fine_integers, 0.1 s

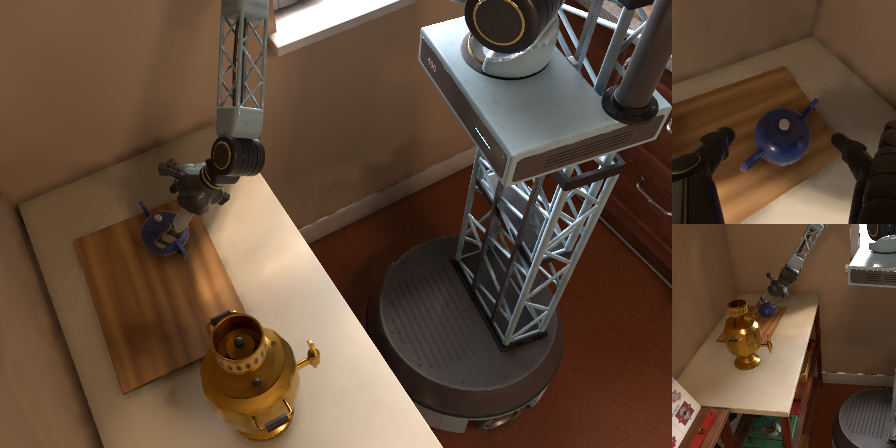R 737 -186 903, 63 -28 -73, -40 -92 1, 132, tips 0 -79 176, 30 125 157, 0 76 178, -30 124 157. Camera 646 802 2077, -17 -56 -81, -94 34 -4
73711,-18559,90289,27209,-5640,10823,13167,0,-7883,17613,3035,12490,15685,0,7614,17820,-3034,12444,15684

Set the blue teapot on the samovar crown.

73857,-18641,89929,27213,-5637,10822,13218,0,-7965,17603,3034,12492,15635,0,7659,17810,-3034,12434,15710
